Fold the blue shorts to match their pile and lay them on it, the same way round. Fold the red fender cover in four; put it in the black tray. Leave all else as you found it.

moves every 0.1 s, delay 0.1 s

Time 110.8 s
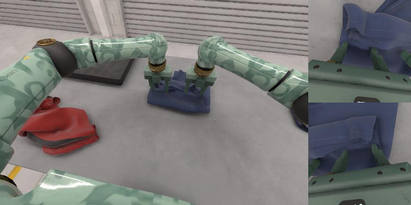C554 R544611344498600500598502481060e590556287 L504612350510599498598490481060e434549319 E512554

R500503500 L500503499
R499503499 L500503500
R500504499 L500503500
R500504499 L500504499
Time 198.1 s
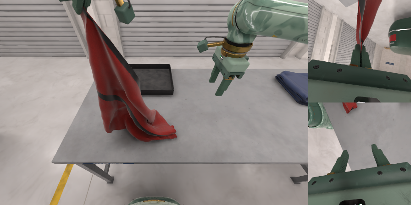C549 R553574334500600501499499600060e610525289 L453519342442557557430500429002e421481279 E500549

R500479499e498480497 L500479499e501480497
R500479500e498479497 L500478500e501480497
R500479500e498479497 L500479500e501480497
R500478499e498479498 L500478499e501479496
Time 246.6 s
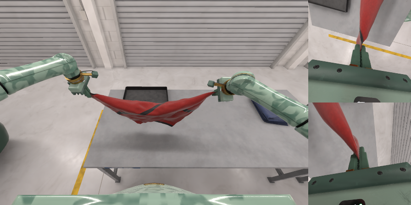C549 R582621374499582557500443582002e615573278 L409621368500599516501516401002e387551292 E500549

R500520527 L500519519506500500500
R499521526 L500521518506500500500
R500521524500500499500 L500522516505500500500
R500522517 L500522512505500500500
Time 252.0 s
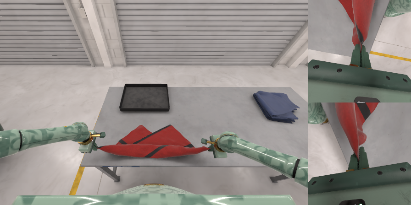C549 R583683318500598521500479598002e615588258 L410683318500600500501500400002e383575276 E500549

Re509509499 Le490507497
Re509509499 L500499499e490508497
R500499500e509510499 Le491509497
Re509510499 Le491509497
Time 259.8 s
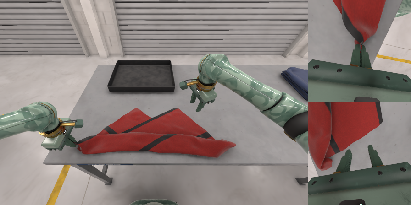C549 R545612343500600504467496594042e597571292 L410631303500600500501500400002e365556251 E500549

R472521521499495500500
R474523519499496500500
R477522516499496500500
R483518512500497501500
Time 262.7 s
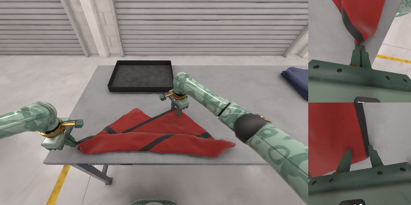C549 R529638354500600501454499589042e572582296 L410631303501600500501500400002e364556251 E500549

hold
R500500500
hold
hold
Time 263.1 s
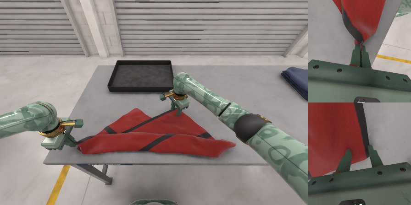C549 R529638354500600500454499589042e572582296 L410631303501600500501500400002e364556251 E500549

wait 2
R500501500
R500502500
R501503499
R501503499499500500500
hold
R500503499500500499497
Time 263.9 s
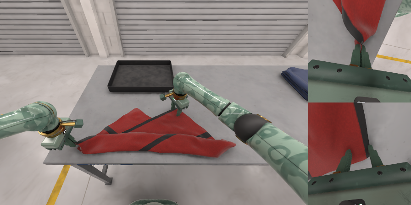C549 R529638354500600500454500589042e572582296 L410631303501600500501500400002e365556251 E500549

hold
R501503499499500500497
hold
R501503499500500500497
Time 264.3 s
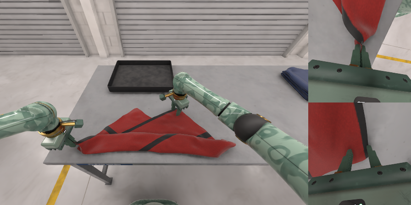C549 R529638354500600500454500589037e572582296 L410631303501600500501500400002e365556251 E500549

hold
R501503499499500500497
hold
R500503500500500500496
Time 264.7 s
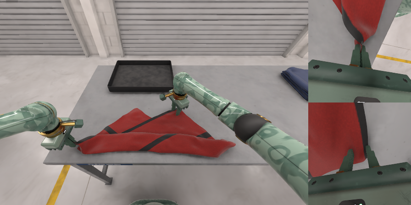C549 R529638354500600500454500589032e572582296 L410631303501600500501500400002e365556251 E500549

hold
R500504499500500500496
R501503499
R501503499500500500496
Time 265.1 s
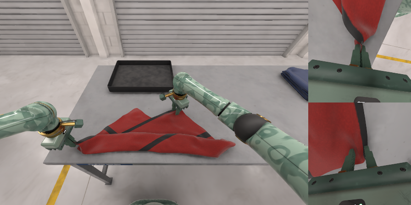C549 R529638354500600500454500589025e571582296 L410631303501600500501500400002e364556251 E500549

hold
R500503500500501500497
hold
R500503499500500500497
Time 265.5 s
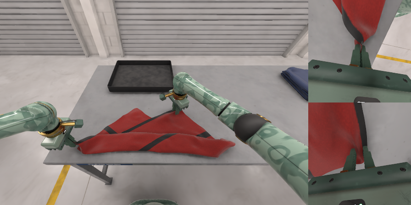C549 R529638354500600500454500589019e571582296 L410631303501600500501500400002e364556251 E500549

hold
R501503500500500500497
hold
R501503499499500500497
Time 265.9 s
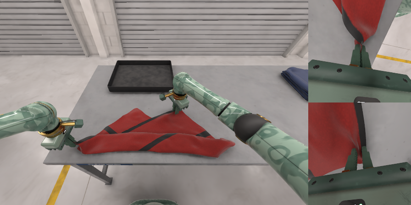C549 R529638354500600500454500589014e572582296 L410631303501600500501500400002e365556251 E500549

hold
R501503499500500500494
R501503499500500500494
hold
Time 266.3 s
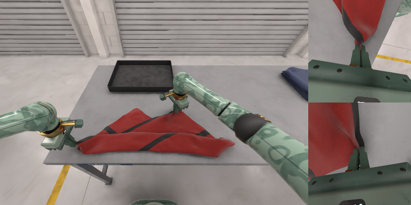C549 R529638354500600500454500589004e572582296 L410631303501600500501500400002e365556251 E500549

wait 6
R501504499
hold
R501503499
hold
hold
hold
hold
hold
R501504499
hold
R501503499
hold
hold
hold
hold
hold
R501504499
hold
hold
R501503499
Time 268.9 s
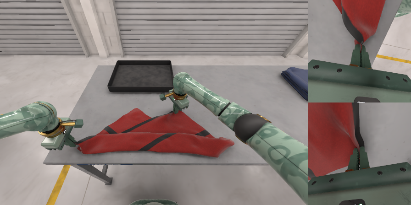C549 R529638354500600500454500589004e572582296 L410631303501600500501500400002e365556251 E500549

hold
hold
hold
hold
hold
R501504499
hold
hold
R501503499
hold
hold
hold
hold
hold
R501504499
hold
R501503499
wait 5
R501504499
hold
hold
R501503499
hold
hold
R501495499500501500500 L502497501
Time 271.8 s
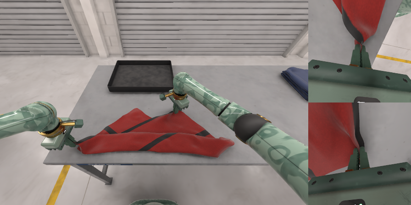C549 R529638354500600500454500589004e572582296 L410631303501600500501500400002e365556251 E500549

R502487498500502499500 L503494503500500501500
R504479497500504500500 L505489506500500503500
R507475495500506500500 L507486508500500505500
R513476491500507500500 L508484510500500507500
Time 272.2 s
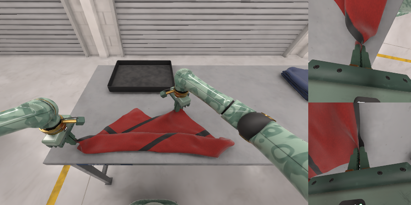C549 R530632353500600500458500591004e574580296 L412627305498600500501500400002e365557253 E500549

R519478487499507500500 L509483512500500509500
R523479485499508500500 L510482513500500509500
R525480484499508500500 L510481514500500509500
R524480483499508500500 L509480513500500509500
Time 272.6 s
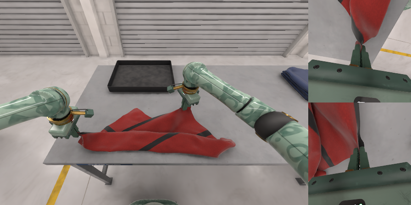C549 R538622347500600500468500595004e584577295 L415620311485599500501500400002e369558262 E500549

R523480483500508500500 L509480512500500509500
R522481484500508500500 L509481512500501509500
R521481484499507500500 L509481512500501509500
R521481484499507500500 L509480512500500509500
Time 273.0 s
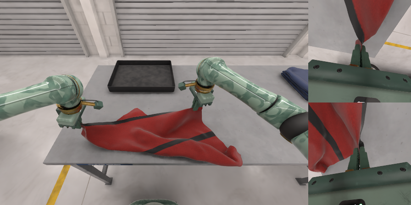C549 R548614340500600501480499598004e597572291 L419612316472596500500500400002e375557273 E500549

R521481483499507500500 L510479512500500509500
R521481482499507500500 L510479511500500509500
R521482483499508500500 L509479511500500509500
R519484484499507500500 L508480511500500508500
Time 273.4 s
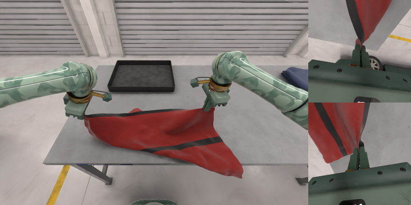C549 R557605333500600500490500600004e608565286 L424603321460591500500500400002e383550284 E500549

R517486485500506500500 L508482509500500507500e517475517
R513489488500505500500 L506486507500500505500e515477513
R510492491499503500500 L504489505500500504500e512482509
R505495495 L502494502500500502500
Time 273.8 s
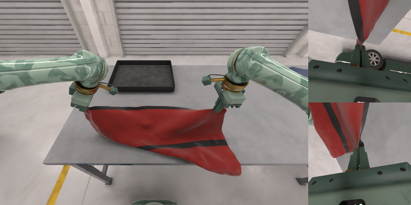C549 R563600328500600500499500600004e616560281 L427596325451587500501500400002e390539292 E500549

R501498498500501500500
hold
hold
hold
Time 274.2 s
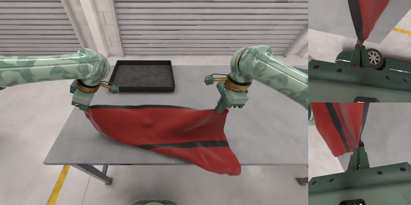C549 R564599327500600500500500600004e617559280 L427595326450587500501500400002e391537293 E500549

hold
L500501499
hold
hold
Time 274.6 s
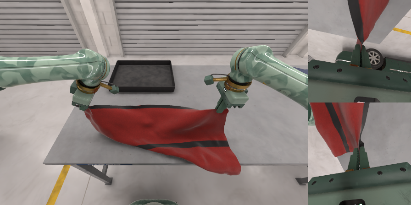C549 R564599327500600500500500600004e617559280 L427595326450587500501500400002e391537293 E500549

hold
hold
hold
R500498499 L500498500
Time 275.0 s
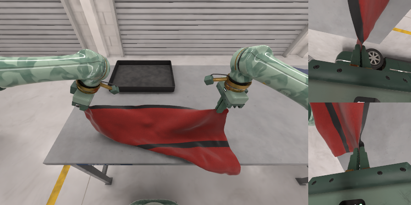C549 R564599327500600500500500600004e617559280 L427595326450587500501500400002e391538293 E500549

R500495499e500493500 L500494500e502489500
R501490500e500486499 L500490499e503480499
R501486500e500481498 L500486499e503477497
R500483499e499478498 L500484499e503477497
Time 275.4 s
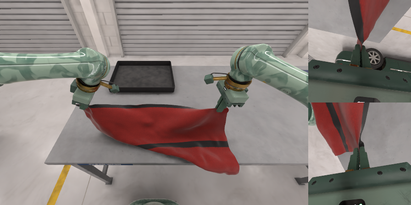C549 R565599328500600500500500600004e617558280 L427595327450587500501500400002e392535294 E500549

R500480499e499476498 L500480499e503474496
R500477499e499474498 L500477499e503472496
R500475499e499473498 L500475499e503472496
R500477499e499474498 L500477499e503473496
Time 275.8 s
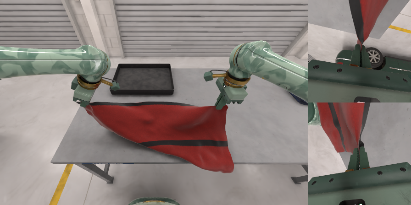C549 R564598331500600500500500600004e617556282 L427594330450587500501500400002e393532295 E500549

R500479500e498477498 L500479500e503476497
R500481500e498478498 L500481500e503478497
R500480500e498478498 L500480499e502478497
R500479499e498478498 L500479499e502477497
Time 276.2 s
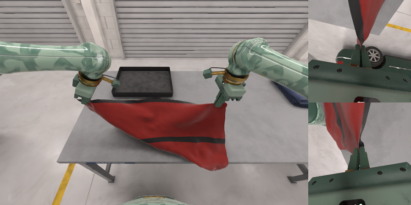C549 R565598333500600500500500600004e616554284 L427593332450587500501500400002e395530296 E500549

R499479499e498477498 L500479499e503476497
R499478499e498476498 L500478500e503476497
R500477500e499475498 L500478500e502476497
R501479500e499477498 L500479499e502477497
